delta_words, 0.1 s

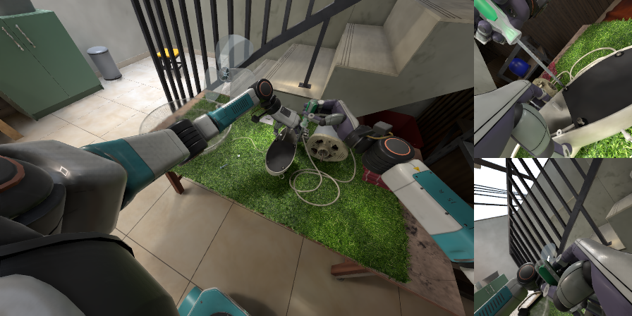R 208 271 407, -92 15 38, 33 -28 90, 9, tips 15 33 121, 21 60 122, 4 55 120, -12 56 119, -27 56 107. L 211 450 486, 24 97 8, -89 18 42, 71, tips 15 -7 122, 21 -96 121, 3 -89 123, -13 -87 119, -28 -88 105. Camera 543, 0 77 64, 100 0 0

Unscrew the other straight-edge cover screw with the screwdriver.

R right 1 near 1 cw 10 tipleft 1 close 9t500529486i499486496m501492496r500497499l500500500 L down 1 tipaway 0 close 15t502486500i500505501m501507500r501501500l500500500
